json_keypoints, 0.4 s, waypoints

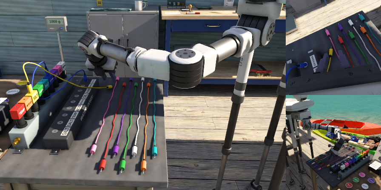R 717 -252 70, -33 -47 -82, -84 55 2, 32. Base. Camera 862 699 479, -26 -85 -46, -95 30 -1
{"arm": {"points": [756.1, -195.6, 168.0, 738.8, -266.6, 69.3, 695.1, -238.2, 70.3]}, "base": [0.0, 0.0, 0.000]}

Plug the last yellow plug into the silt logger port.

{"arm": {"points": [772.7, -221.5, 123.2, 743.2, -291.7, 26.8, 704.3, -257.0, 27.5]}, "base": [0.1, 0.0, 0.000]}
